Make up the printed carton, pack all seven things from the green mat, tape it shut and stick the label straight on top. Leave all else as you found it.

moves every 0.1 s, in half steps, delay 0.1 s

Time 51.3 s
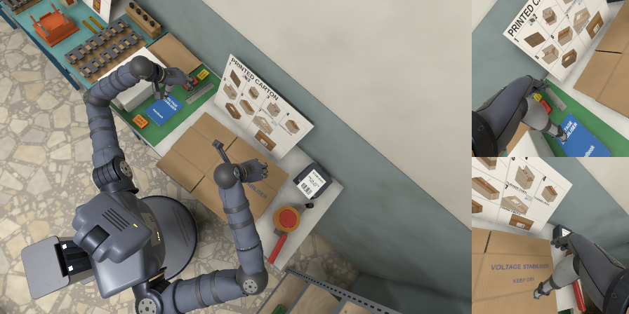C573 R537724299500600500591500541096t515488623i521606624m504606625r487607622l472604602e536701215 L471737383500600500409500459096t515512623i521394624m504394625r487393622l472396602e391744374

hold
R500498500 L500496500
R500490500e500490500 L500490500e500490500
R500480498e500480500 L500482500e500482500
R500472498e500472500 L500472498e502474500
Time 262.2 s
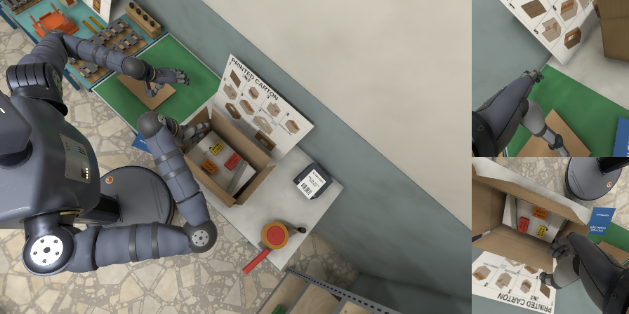C573 R496702329579538549468593480042t515518624i521575625m504575625r488576622l472578609e497677245 L465748389499600500407499463096t515536606i521371607m504370609r487369604l469375583e370717413

L581448446500528498500
L561460459500520498500
L537474475500514498500
L514488488
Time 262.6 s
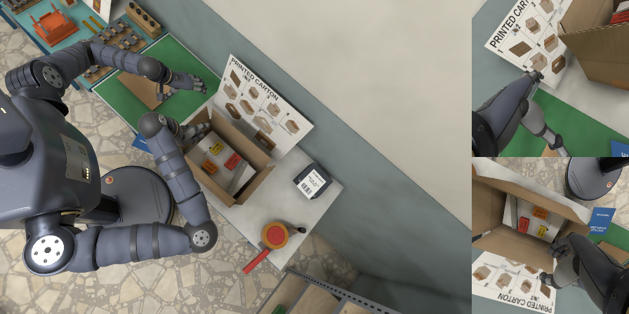C573 R497703329579538549468593480042t515518624i521575625m504575625r488576622l472578609e497677245 L479740380500600500402500479096t515536606i521371607m504370609r487369604l469375583e388722411

hold
hold
hold
hold
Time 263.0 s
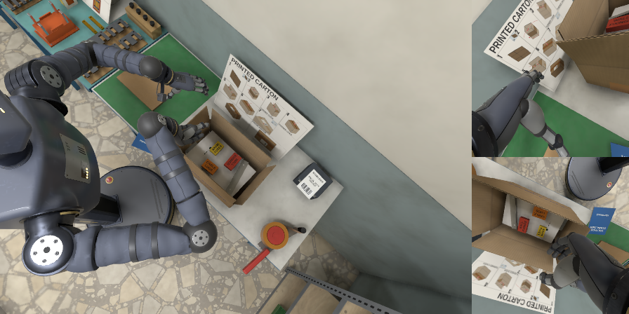C573 R496702329579538549468593480042t515518624i521575625m504575625r488576622l472578609e497677245 L479739380500600500402500480096t515536606i521371607m504370609r487369604l469375583e389722410

hold
B500500504
B500500510
B500500519
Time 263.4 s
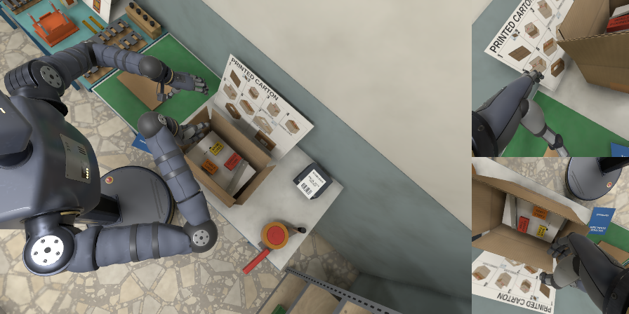C573 R496702330578538550468593480042t515518624i521575625m504575625r488576622l472578609e497677247 L478739381500600500402500479096t515536606i521371607m504370609r487369604l469375583e387722410

B501500527
R498500502 L498500502 B501500535
B501500542
L498500502 B501500549
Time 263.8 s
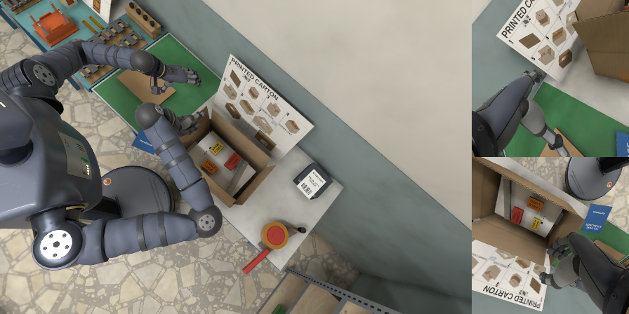C573 R491703342573538558470593477042t515518624i521575625m504575625r488576622l472578609e501677259 L468739391500600500405500469096t515536606i521371607m504370609r487369604l469375583e375722410

R498498500 B502500555
B502500561
R498500502 B501500566
L498500500 B501500570
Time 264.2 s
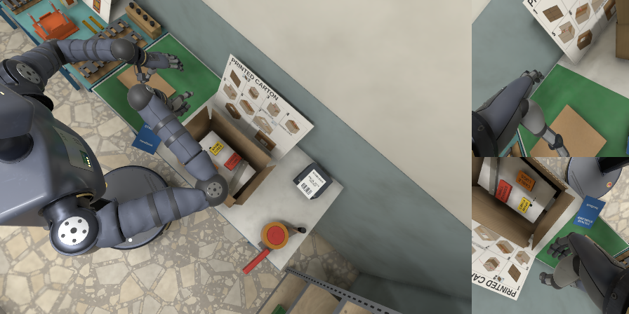C573 R480702362561538570475593472042t515518624i521575625m504575625r488576622l472578609e505677282 L448739405500600500412500452096t515536606i521371607m504370609r487369604l469375583e352722407

B502500573
B502500577
B502500580
B502500581
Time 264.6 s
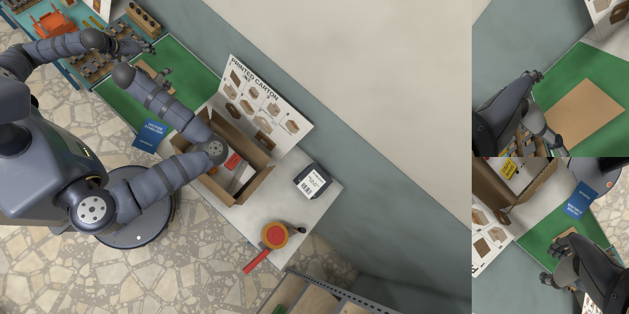C573 R460703383543538582483593467042t515518624i521575625m504575625r488576622l472578609e503677311 L419739417500600500426500433096t515536606i521371607m504370609r487369604l469375583e326722397

B502500581
B502500582
B502500581
L500500500500498502500 B502500579
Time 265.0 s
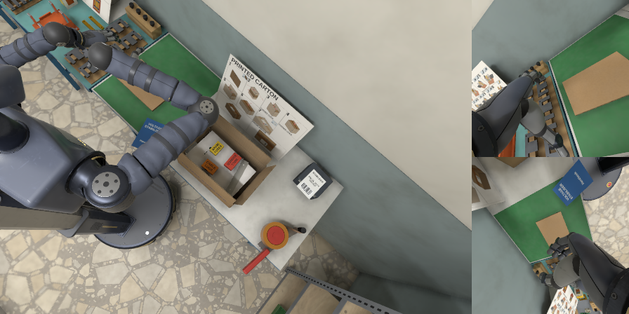C573 R434703399521538590491593463042t515518624i521575625m504575625r488576622l472578609e494677341 L386739423500600500445500416096t515536606i521371607m504370609r487369604l469375583e301722380

B502500577
L500498500500500500500 B502500574
L500500498 B502500569
B502500564
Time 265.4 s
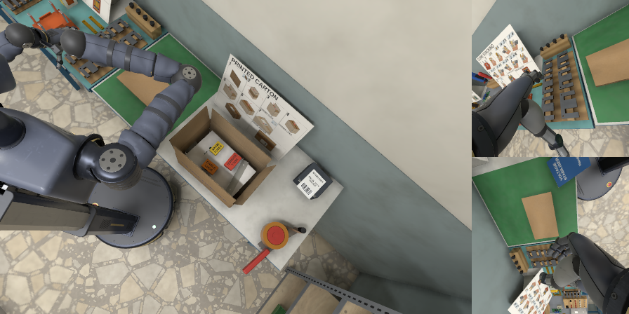C573 R408703409500538593500593462042t515518624i521575625m504575625r488576622l472578609e480677365 L355739421500600500466500406096t515536606i521371607m504370609r487369604l469375583e282722360

B501500559
L504498499 B501500553
B501500546
B501500540
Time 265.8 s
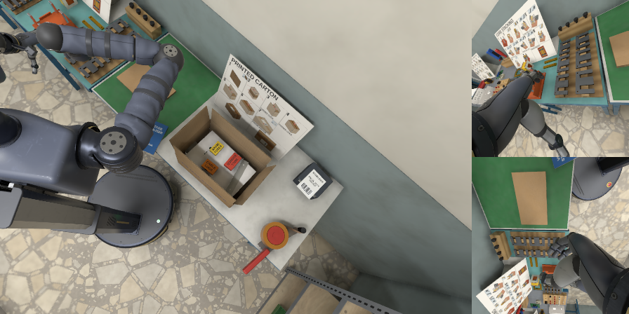C573 R388702411485538591506593463042t515518624i521575625m504575625r488576622l472578609e466677380 L334739414500600500482500402096t515536606i521371607m504370609r487369604l469375583e272722343

B501500533
R502500500 B501500525
R504500499 B501500516
L504500501 B500500508
